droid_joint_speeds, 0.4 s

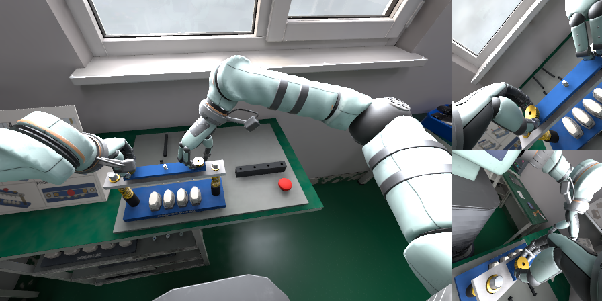R joints 85 43 -60 100 135 -83 -17, 422 3 205, 0 0 -100, -37 93 0, 20, tips 13 24 104, 20 56 105, 5 56 105. L joints 87 73 -68 140 93 -103 123, 421 167 206, -1 0 -100, -100 -3 1, 22, tips 13 -23 104, 20 -57 105, 5 -57 105. Torso joints 230. Base. Head -9 41. Camera 151 -13 551, 64 -12 -76, -16 -99 2

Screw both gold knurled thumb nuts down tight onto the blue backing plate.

[0.21, 0.32, -0.33, 0.74, -1.51, 0.61, 2.49, 0.95, 0.000, 0.006, -0.001, 0.000, -0.003, -0.001, 0.001, -0.006, -0.002, -0.58, 0.35, 0.49, -0.35, 0.36, 1.52, -3.27, 0.94, 0.001, -0.023, -0.005, -0.001, 0.010, 0.000, 0.000, 0.009, -0.002, 0.000, 0.000, 0.000, 0.000, 0.00, 0.00]
